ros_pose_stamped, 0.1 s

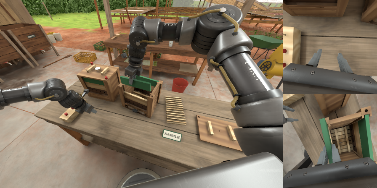R 603 -42 1117, 14 17 -98, 79 -62 0, 14. L 578 259 927, 32 -12 -94, -59 -80 -11, 52. Base. Head -11 45. Camera 131 -13 1479, 69 -13 -71, -18 -98 0
right_pose: {position: {x: 0.6026, y: -0.0418, z: 1.1175}, orientation: {x: -0.894, y: -0.434, z: -0.100, w: 0.049}}
right_gripper: {position: 0.0136}
left_pose: {position: {x: 0.5776, y: 0.2586, z: 0.9272}, orientation: {x: 0.931, y: -0.319, z: 0.175, w: 0.003}}
left_gripper: {position: 0.0517}
base: {forward: 0.0000, left: 0.0000, turn_left: 0.000}
head: {pan: -0.184, tilt: 0.788}

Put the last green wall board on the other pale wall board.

right_pose: {position: {x: 0.6024, y: -0.0425, z: 1.1109}, orientation: {x: -0.893, y: -0.435, z: -0.102, w: 0.049}}
right_gripper: {position: 0.0000}
left_pose: {position: {x: 0.5771, y: 0.2577, z: 0.9279}, orientation: {x: 0.931, y: -0.319, z: 0.175, w: 0.002}}
head: {pan: -0.185, tilt: 0.788}
